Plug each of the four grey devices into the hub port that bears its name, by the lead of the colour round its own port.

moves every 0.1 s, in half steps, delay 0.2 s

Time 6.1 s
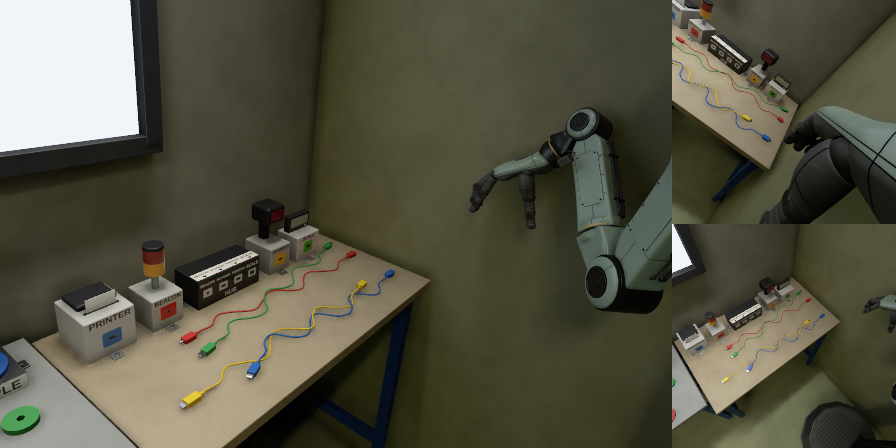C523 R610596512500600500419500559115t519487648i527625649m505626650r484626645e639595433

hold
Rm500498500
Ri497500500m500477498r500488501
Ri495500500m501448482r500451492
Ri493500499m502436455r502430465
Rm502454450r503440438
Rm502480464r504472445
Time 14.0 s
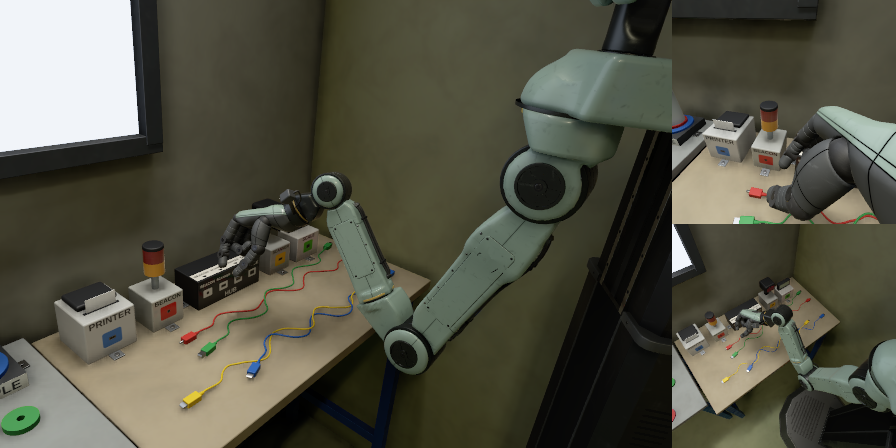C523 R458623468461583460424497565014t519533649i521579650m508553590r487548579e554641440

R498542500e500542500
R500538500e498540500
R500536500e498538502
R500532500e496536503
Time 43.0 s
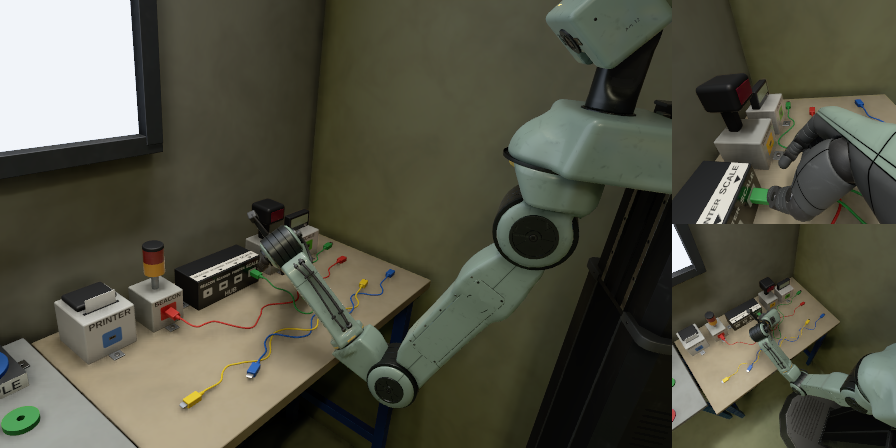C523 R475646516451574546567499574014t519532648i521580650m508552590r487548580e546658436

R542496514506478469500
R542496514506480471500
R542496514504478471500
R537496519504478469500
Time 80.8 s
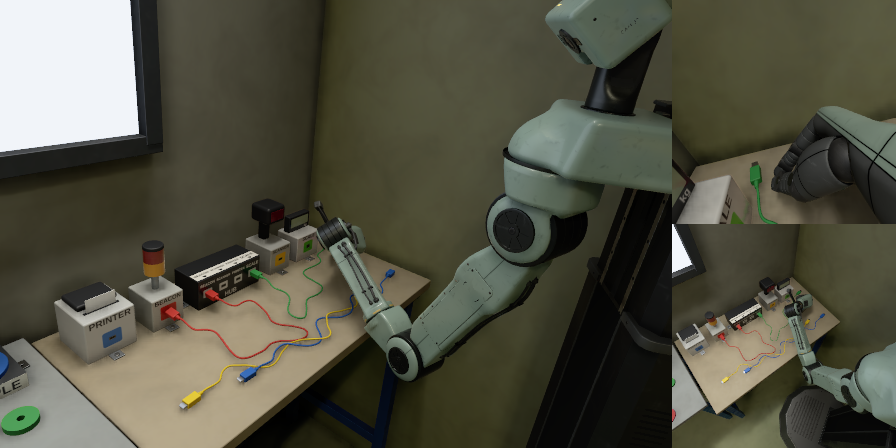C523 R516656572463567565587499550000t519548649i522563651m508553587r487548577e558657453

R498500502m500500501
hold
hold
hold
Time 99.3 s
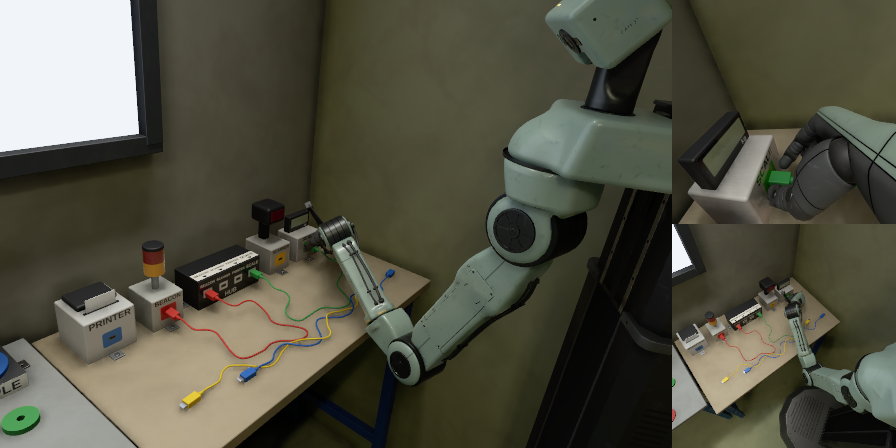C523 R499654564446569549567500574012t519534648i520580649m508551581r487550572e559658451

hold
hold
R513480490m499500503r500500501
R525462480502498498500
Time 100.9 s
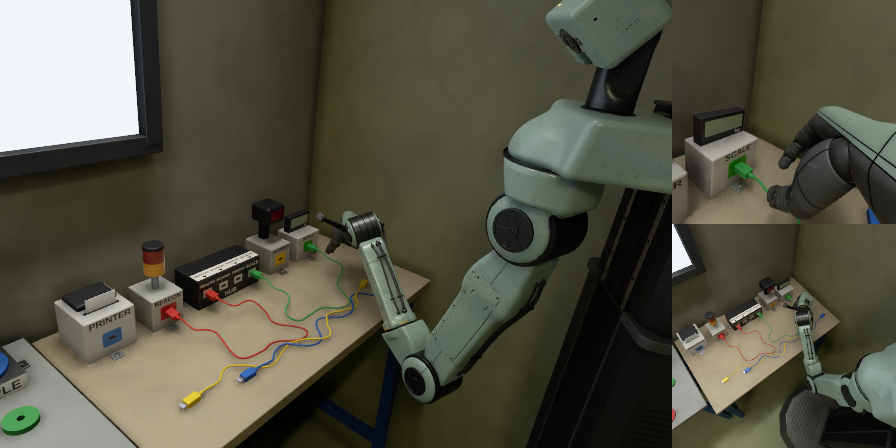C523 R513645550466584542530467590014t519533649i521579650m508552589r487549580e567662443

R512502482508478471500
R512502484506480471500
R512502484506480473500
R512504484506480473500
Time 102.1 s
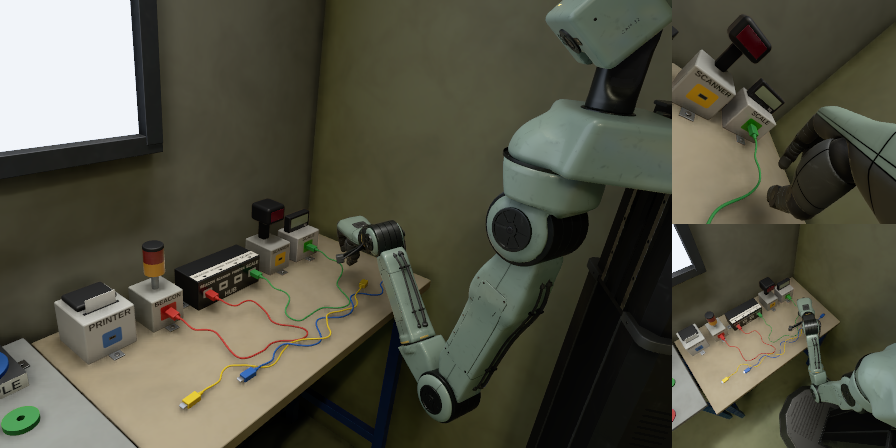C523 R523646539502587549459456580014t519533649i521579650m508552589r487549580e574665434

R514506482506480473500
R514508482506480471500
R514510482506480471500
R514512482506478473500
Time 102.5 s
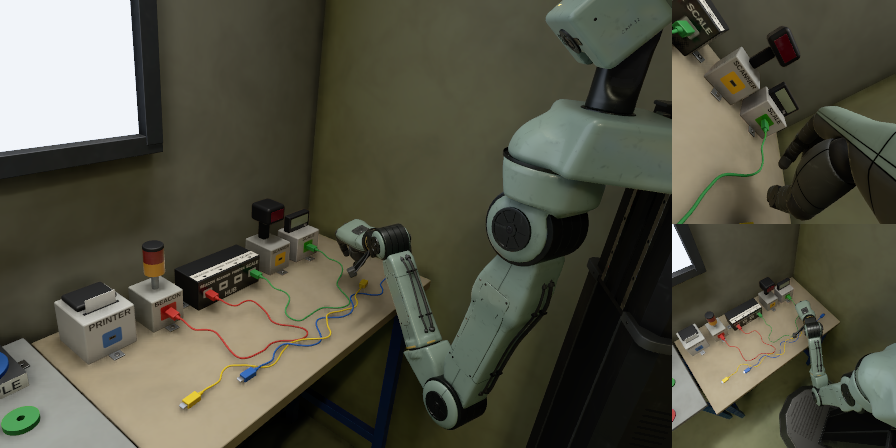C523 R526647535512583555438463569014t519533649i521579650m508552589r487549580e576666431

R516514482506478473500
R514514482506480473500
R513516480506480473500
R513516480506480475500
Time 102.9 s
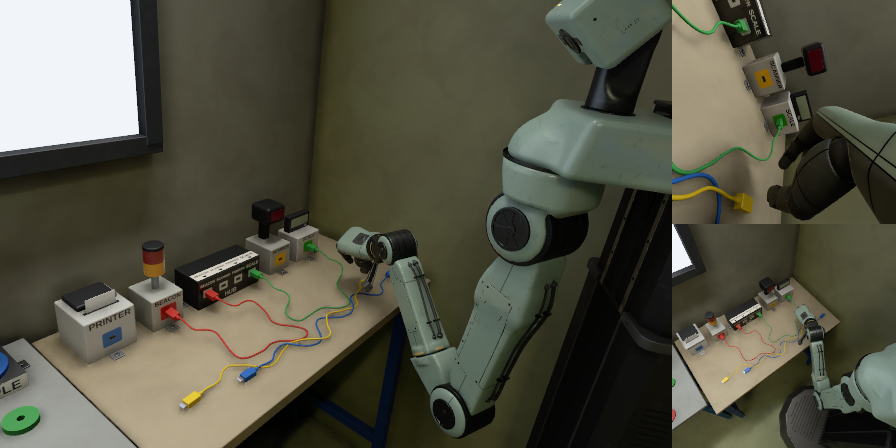C523 R530650532520576562420476556014t519533649i521579650m508552589r487549580e579666427

R514512484505484479500
R511508490504488483500
hold
hold
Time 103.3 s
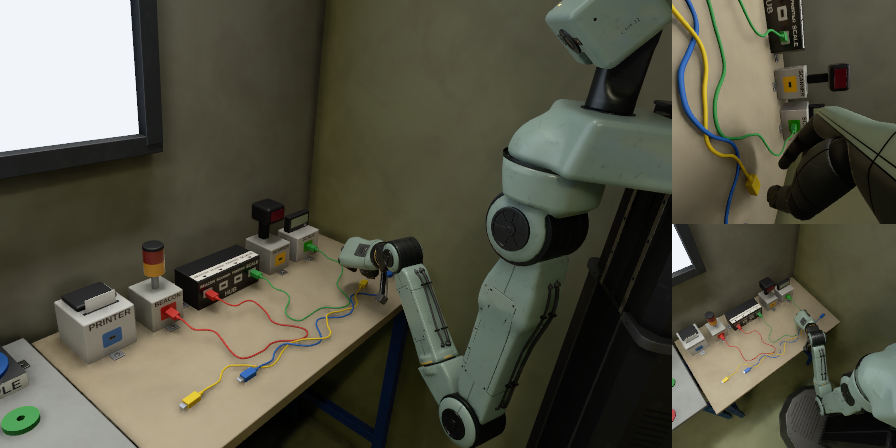C523 R533652528525568569410490542014t519533649i521579650m508552589r487549580e583667421

R500500500
hold
hold
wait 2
R500500502
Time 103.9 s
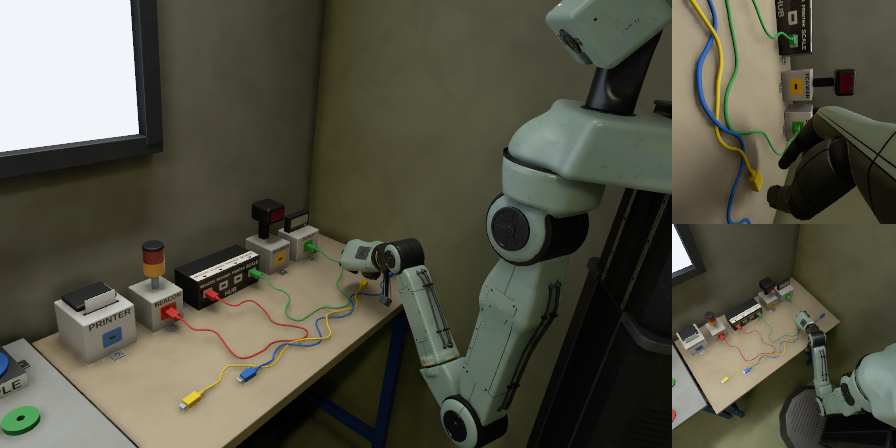C523 R534653527525567570409493540014t519533649i521579650m508552589r487549580e583667421

hold
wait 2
R505522503500496500500
R507542509500492498500
R506542515
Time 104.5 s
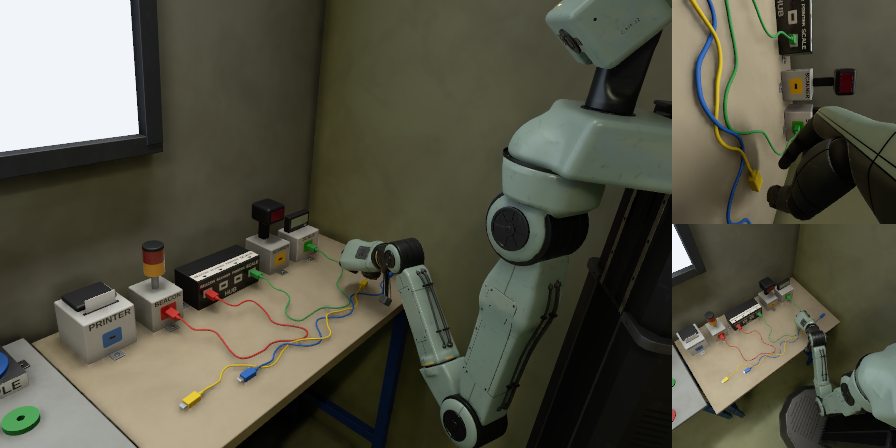C523 R534653528525567570409493540014t519533649i521579650m508552589r487549580e583667421

R506532515500496500500t500502500i500497500
R503520508t500505500i500494500
R500508502i500493500
Rt501505500i501493500
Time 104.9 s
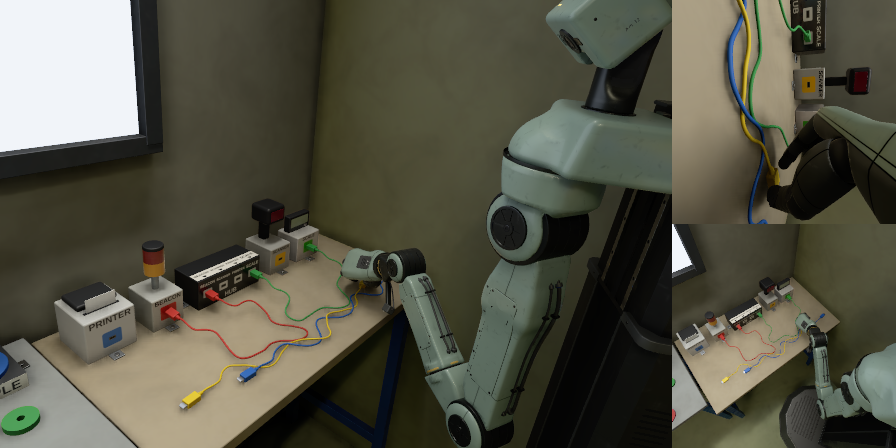C523 R535661530523567571407494536013t519533649i521579651m508552589r487549580e585667417

R500502500t501505500i501493500
Rt501500500i500497499
Rt502507498i501492497m500500499r500500499
R500498500t503513496i503486495m500500496r500500496
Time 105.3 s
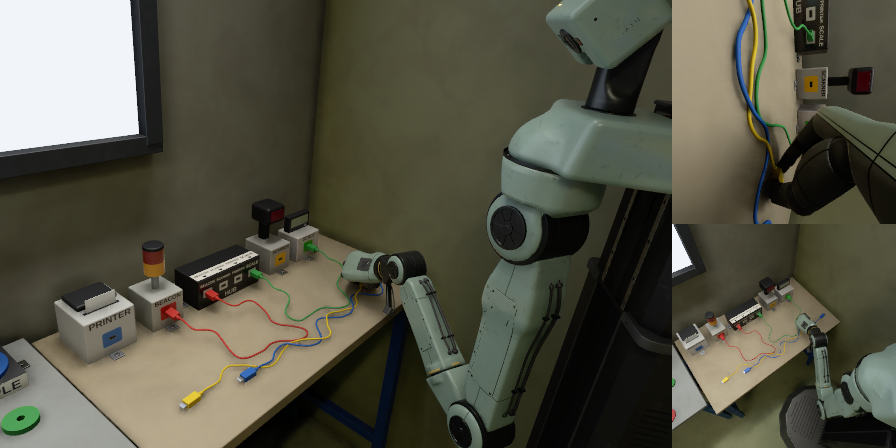C523 R535662531522567571407493536005t518537649i521572651m508553589r487549580e585667417

R500494500t503519494i503482493
R500486500t502516495i502485495m500500496r500500496
R500480500t502509497i501491497m500500496r500500497
R500476500t502507498i501493498m500500496r500500497
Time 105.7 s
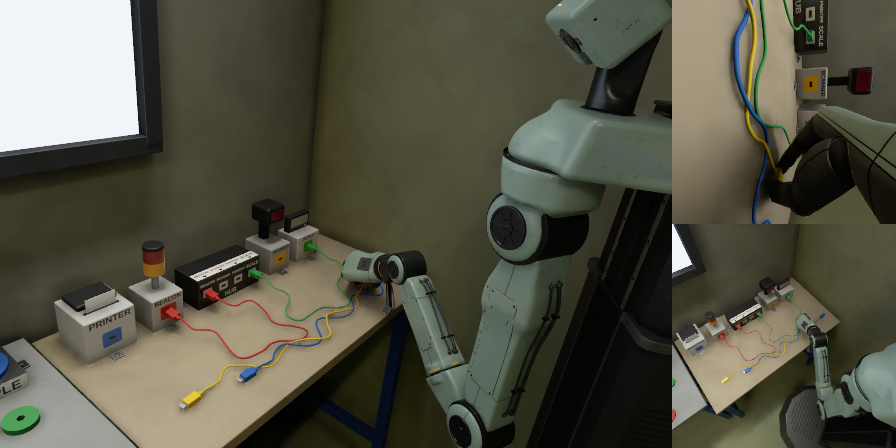C523 R535662531522567571407493536004t519538648i522570650m508553586r487549576e585667417

R500478500m500500496r500500497
R500486500t501508498m500500496r500501497
Rr500501497
Rm500500497r500501497
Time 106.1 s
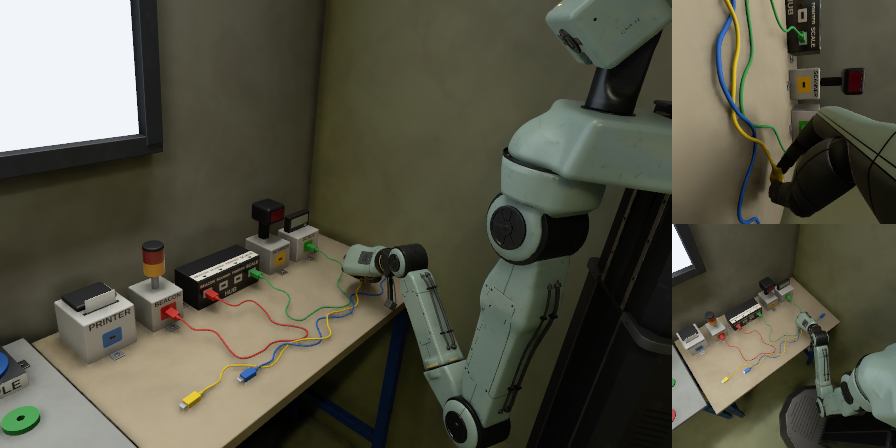C523 R535657531522567571407493536004t519538648i521570650m508553581r487549573e584667420

Rm500501497r500501497
R498498500500498500500
R490494501502490500500
R482488501502482500500m500500499r500501499
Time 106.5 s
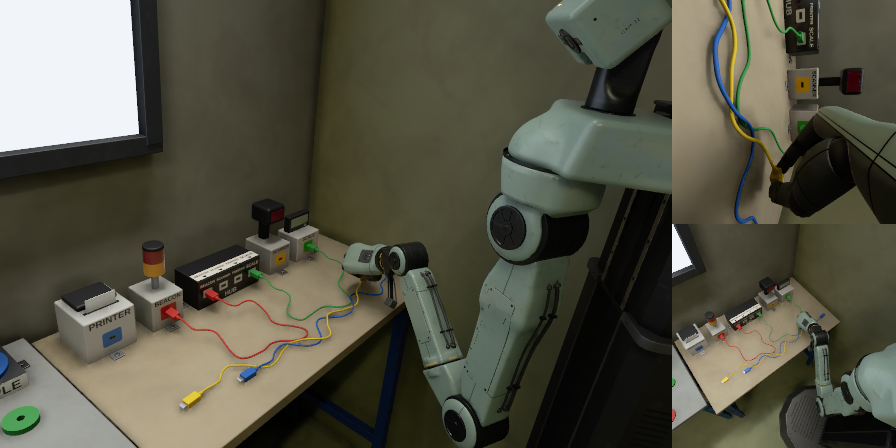C523 R535657531522567571407493536005t519538648i521570650m508553577r487550569e584667420

R473486498500474500500
R467484499498468502500t501509498i501492497
R465482499498466502500t502511498i502490497
R466482501500466500500t502513497i502488496
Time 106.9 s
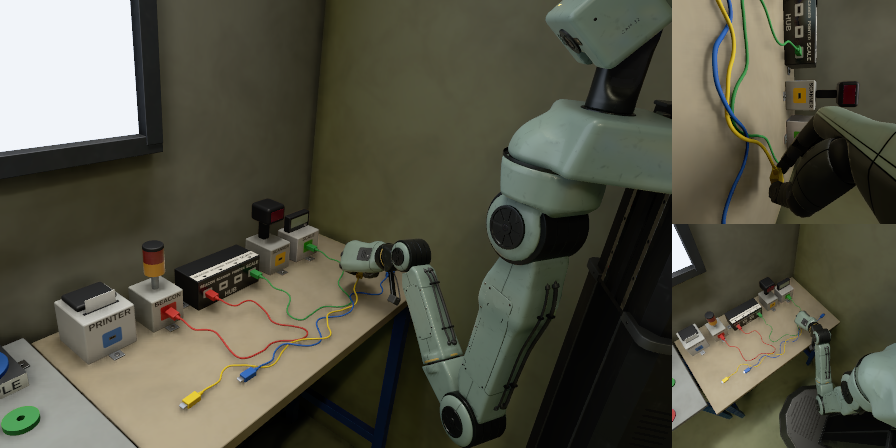C523 R531654531513566574403493523005t519538648i521570650m508554576r487551567e583667422

R464486501500464500500t502515496i502486496
R464490499500466502500t502516495i502484494
R462494501500466502500t502518495i503483494
R462496501500466500500
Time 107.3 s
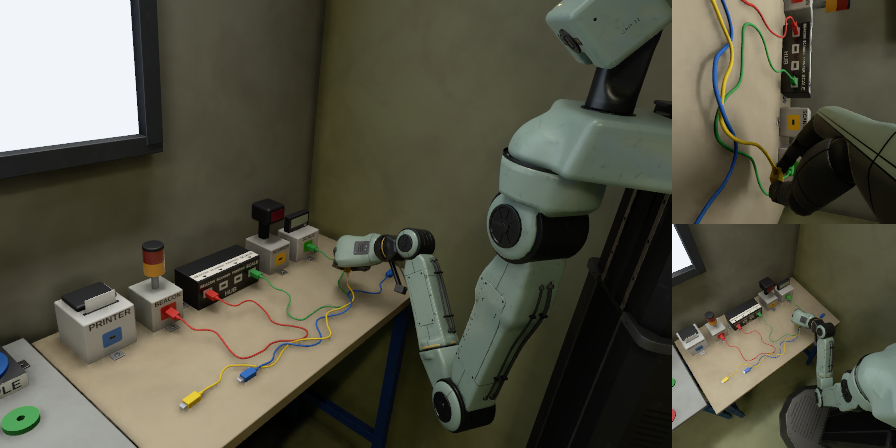C523 R522651530493566574400493497004t519538649i522570650m508554576r487551567e580666431

R462496501500466500500
R460498502498466502500
R460498502498464502500
R462496501500464500500
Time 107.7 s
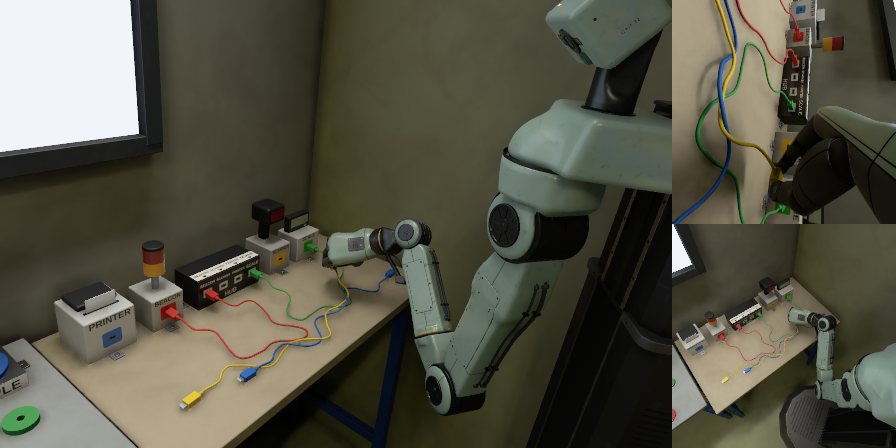C523 R513650530474566570405493471004t518539649i522570650m508554576r487551567e577664439

R462496501500466500500
R460498502500466500500
R458498504500466500500
R459500508498466502500
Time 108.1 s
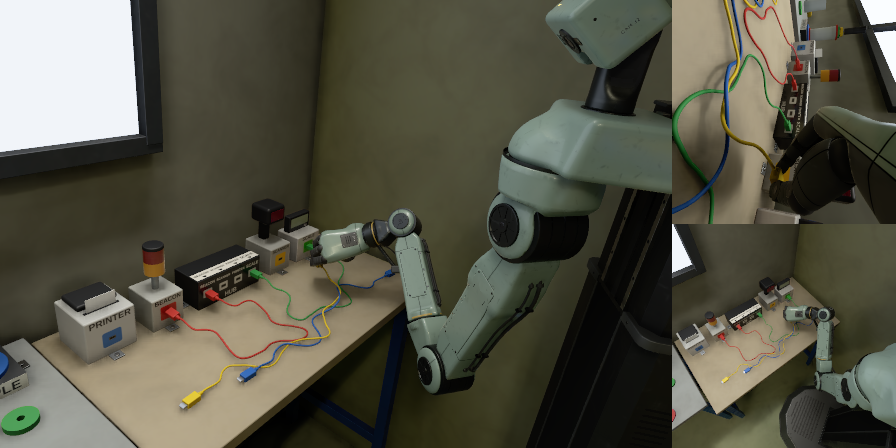C523 R503649530455566561416492446004t518539649i522570650m508554576r487551567e574661450

R460508514498472502500
R460516520500478500500
R463522523500482500500t503512496i501488496
R469522523500486500500t503514495i501487495
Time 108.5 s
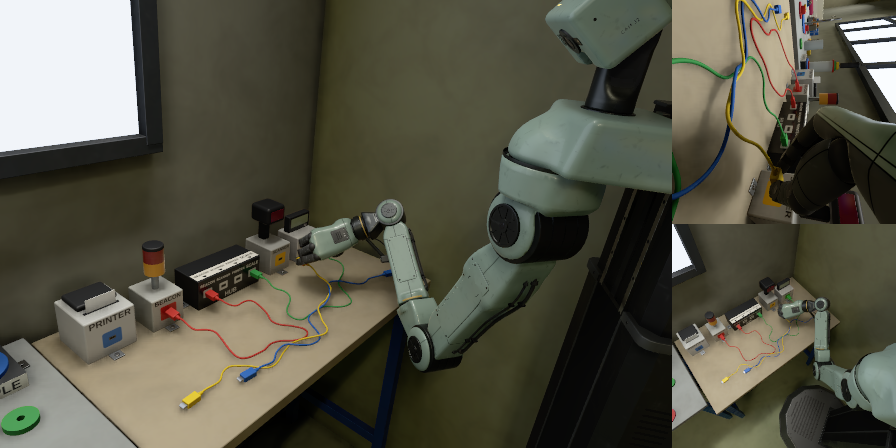C523 R493650532441565548432491427004t518539649i522570650m508554576r487551567e570657461

R482514515500492500500t503516495i502485495
Rt503518495i503483494
Rt502515496i502486495
Rt502509498i501491497
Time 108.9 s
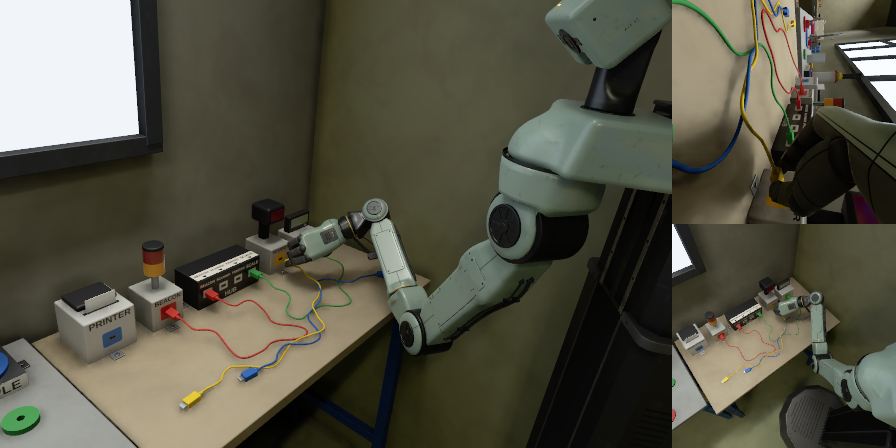C523 R486654536436565541440491420004t519539648i521570650m508554576r487551567e566653467

Rt502507498i501492498
R496500503
R491498507502502498500
R489498508501502496500t501508498
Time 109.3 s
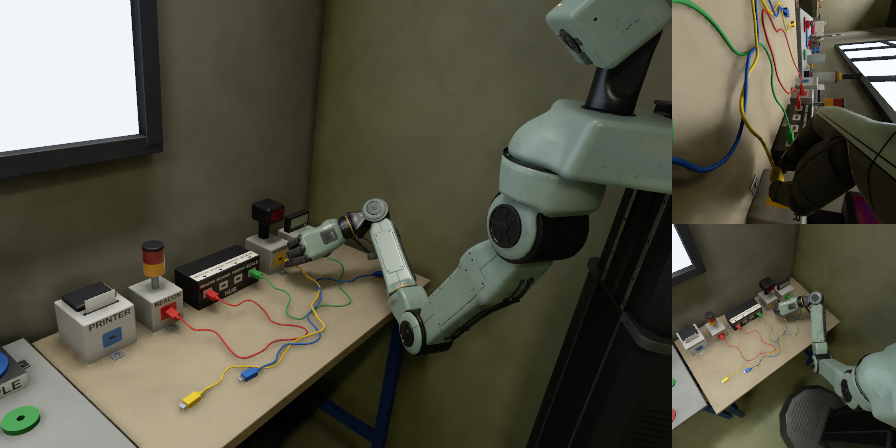C523 R486654536436565541440491420005t519538649i521570650m508554576r487551567e566653467

R491500505
R493500505
R495500505
R497500505
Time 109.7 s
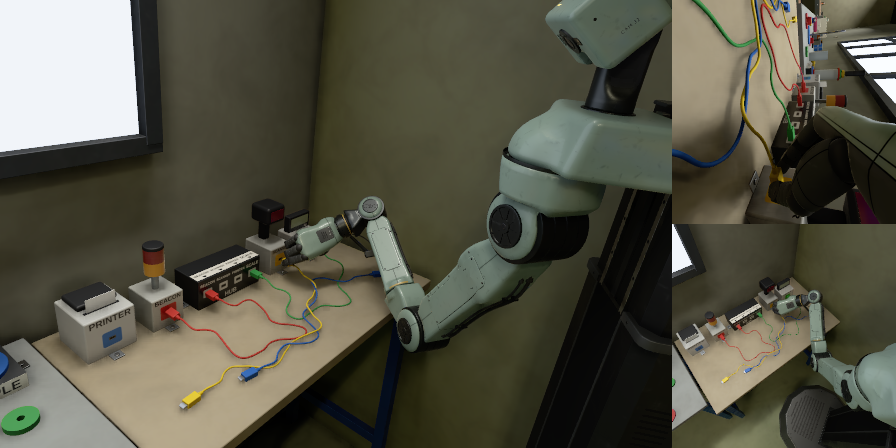C523 R484654537438566542439493421005t520538648i521571651m508554576r487551567e564652468

R496500503
R496500503t500510498i502490497
Rt500511497i502488496
Rt499513496i502486495
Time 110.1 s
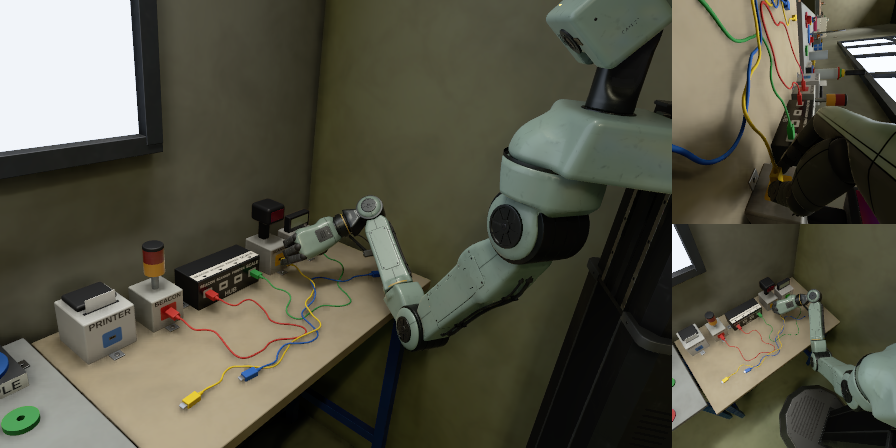C523 R483654538438566542439493421005t520538648i521571651m508554576r487551567e564651469

Rt499514495i502484494
Rt500516495i503483494
R500500500t500517495i503483494
R505500495
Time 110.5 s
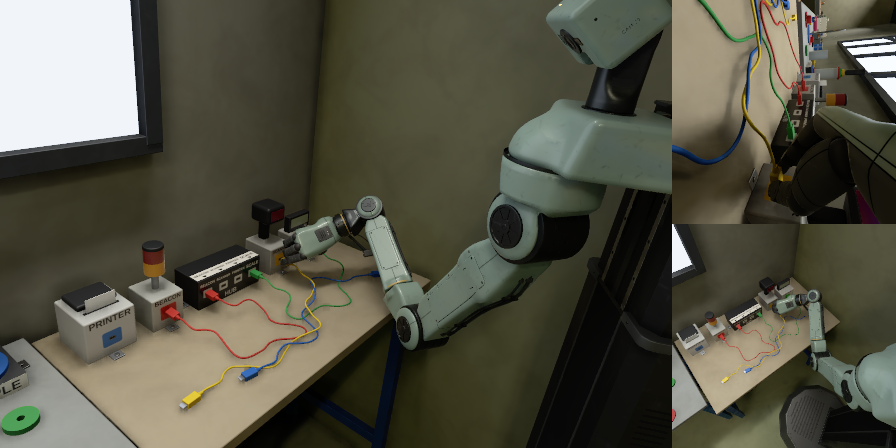C523 R483654538438566542439493421004t520539648i521570650m508554576r487551567e564651469

R507500495t500515496i502485495
R506500497t501509498i501490497
Rt502507498i501493497
hold
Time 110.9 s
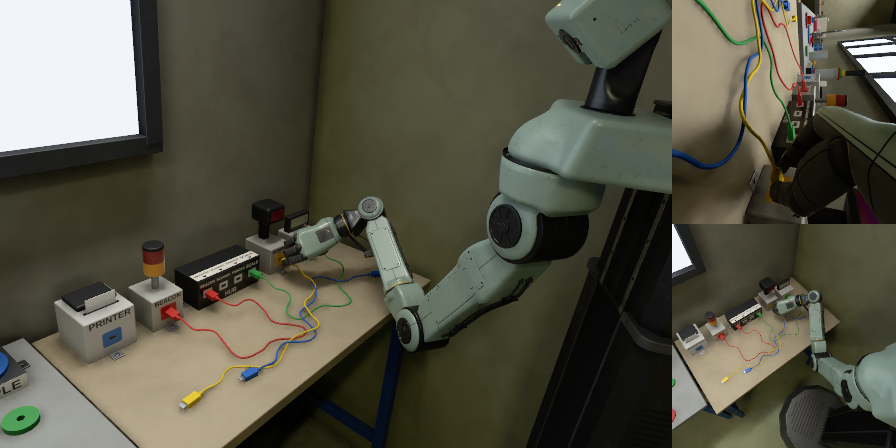C523 R484654537438566542439493421004t518539648i522570650m508554576r487551567e564652468

Ri501492498
R500498500500502502500
R498498502497506505500
R496500503
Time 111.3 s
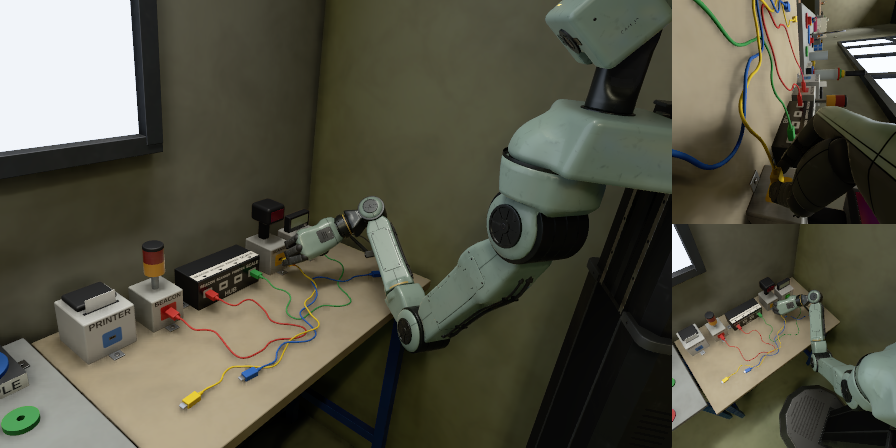C523 R484654537438566542439493421005t519538648i521571650m508554576r487551567e565652468

R496500503498502502500
R494500503
R496500503
R496500503t501509498i502491497
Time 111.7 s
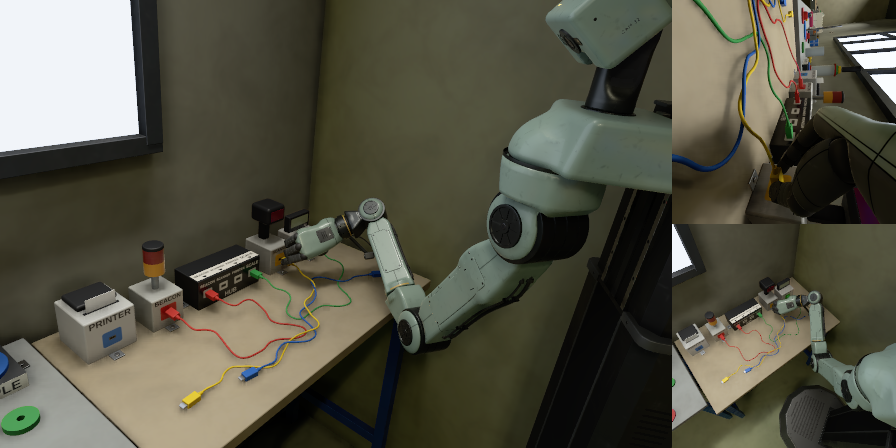C523 R484654538437565542437490423005t519538648i521570651m508554576r487551567e565652468

Rt500510497i502489496
Rt500512497i502487496
Rt500514496i502486495
Rt500516495i502484494
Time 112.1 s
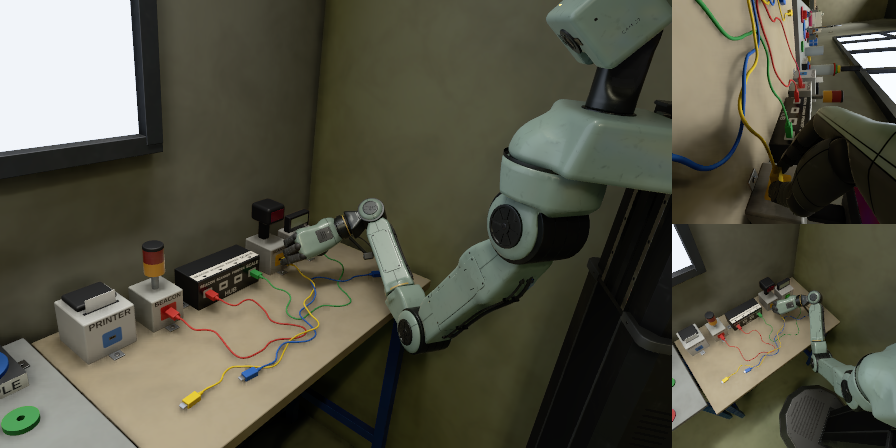C523 R483654538437565542437490423004t520538648i522570650m508554576r487551567e565652468

R498500502502498500500t502523493i504477491
R497500505506492499500t502525491i504475489
R497500505506490499500t502526491
R495500507
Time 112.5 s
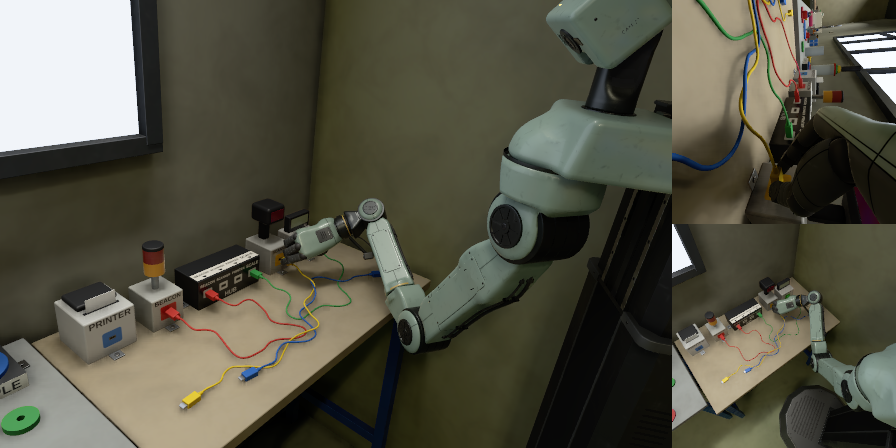C523 R483654538437565542438490422004t519539648i522570650m508554576r487551567e565652468

R491502507t502525491
R489502510
R488504512
R484504514
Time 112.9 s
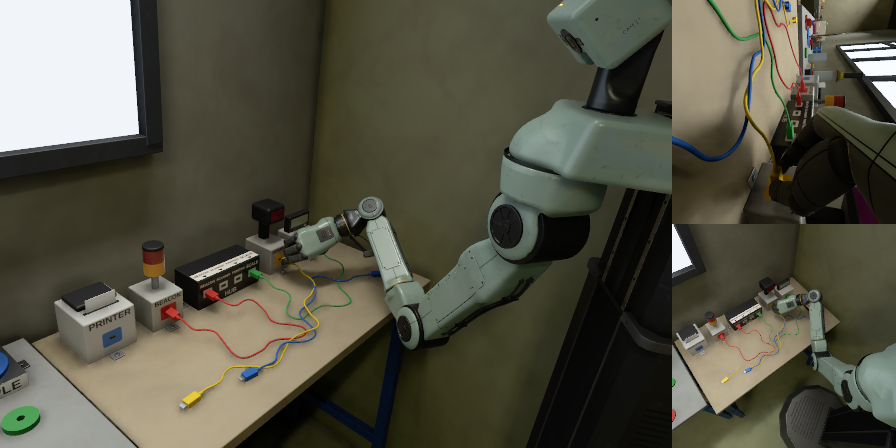C523 R483654538436565541441492420003t520539648i522570650m508554576r487551567e564651469

R482506517
R480506519
R481506521
R483508523
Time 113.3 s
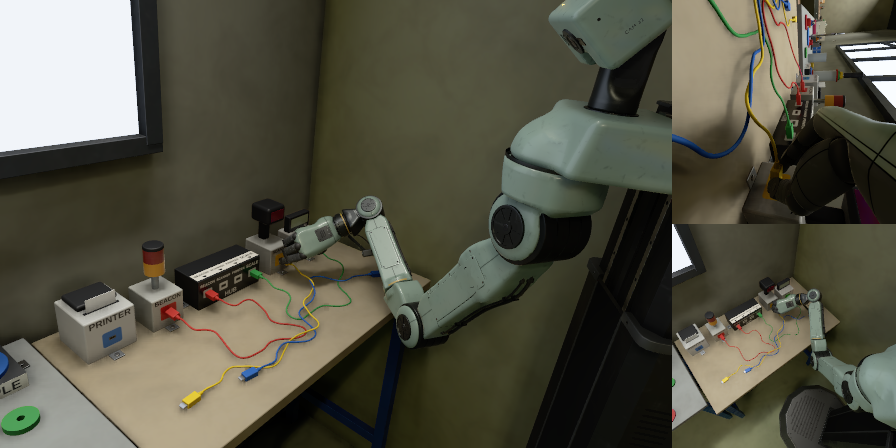C523 R482654539436565541441492419002t524542647i522572650m508554576r487551567e564650470

Rt498510497i503482495
R490508516t499499500i500497499
R493506509t499498501i500499500
R497506505t498497501
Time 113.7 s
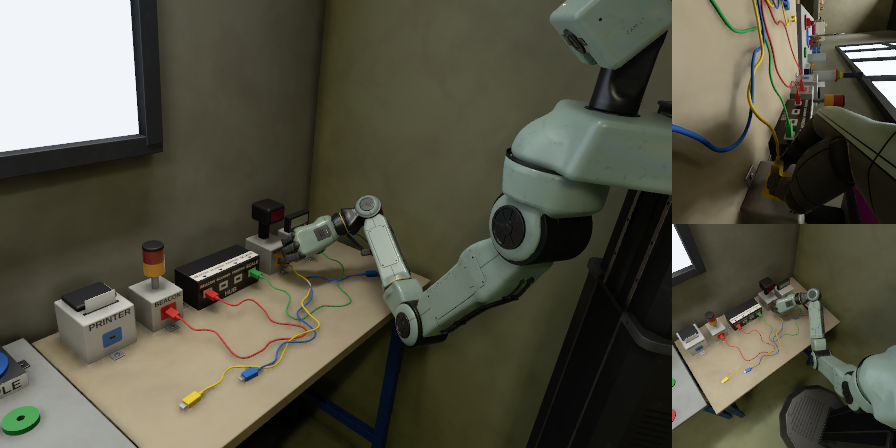C523 R482653539435565540442492419001t526545646i521575651m508554576r487551567e563650471

R500502498t498498500i500499499
Rt499498500i500500499
Rt499495500i499503499
Rt496492501i499506500m500499506r500498505
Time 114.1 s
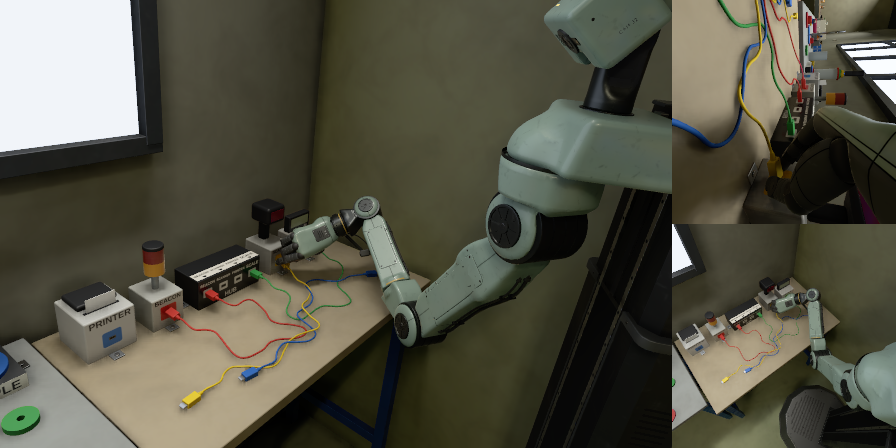C523 R481654540436565541441493420004t526541647i521576651m508554576r487551567e563650470

Rt495493501i499504500m500499505r500499506
Rt496496501i500501500m500499509r500500508
R502498500t497500501m500500505r500499507
R511482492m500501505
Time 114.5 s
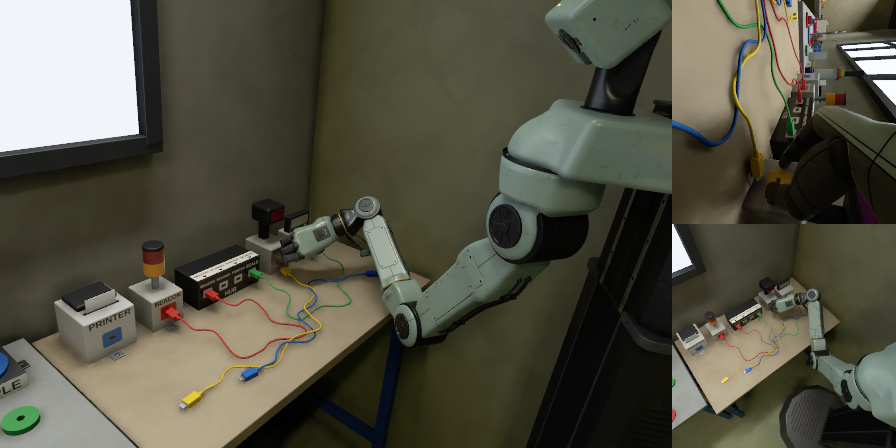C523 R481654540436564541441493420014t522534648i520581650m508553580r487550571e563650470

R524462482498502502500t499501500m500500503r500498504
R529462478493510507500m500500503
R527474476486518514500m500500503
R521488479480522519500t500499500
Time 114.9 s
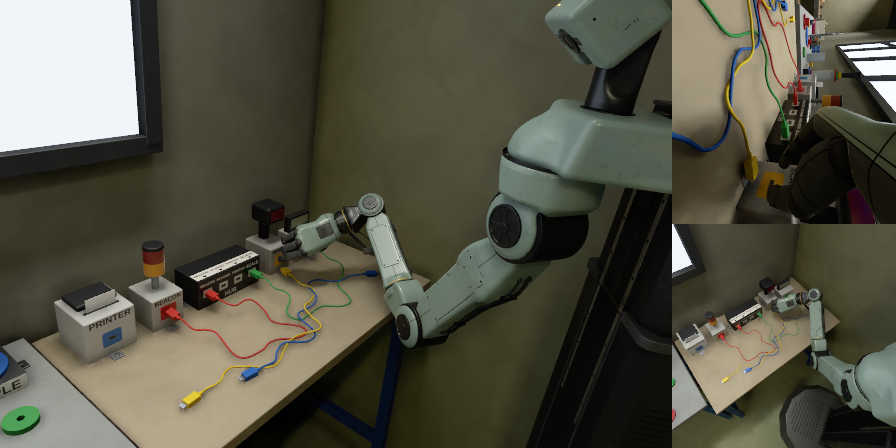C523 R484650538436564542440492420014t520534649i521580650m508553586r487549578e564651470

R516496484480524519500m500500502
R514498486480524519500
R516498484481524521500
R518500483479524521500
